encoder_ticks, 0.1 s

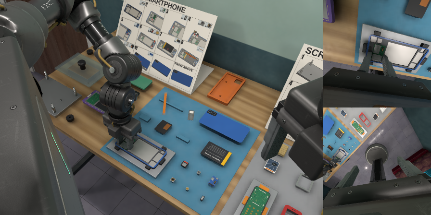R joints 129 17 -85 120 -84 40 -163, 374 -96 482, 0 0 -100, 0 -100 0, 110. L joints 74 63 -123 125 -52 -31 -8, 290 390 30, 0 0 -100, 50 -87 0, 32. Torso joints 830. Base. Camera 162 -170 787, 29 62 -73, 90 -43 -1
3516,2244,1082,3417,1096,2508,195,110,2892,2770,644,3469,1460,1693,1961,32,830,0,0,2048

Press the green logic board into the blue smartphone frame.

3517,2244,1082,3416,1095,2508,194,110,2896,2772,645,3472,1455,1694,1965,32,830,0,0,2048
